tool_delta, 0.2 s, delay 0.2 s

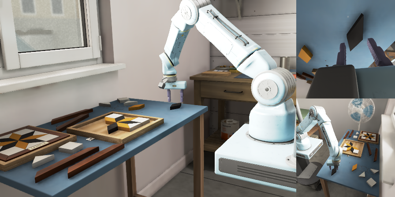R 95 323 1421, 1 100 0, 96 -1 -27, 49. Camera 1146, -1 22 98, 100 4 0

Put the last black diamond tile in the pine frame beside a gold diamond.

R499500510501500500500
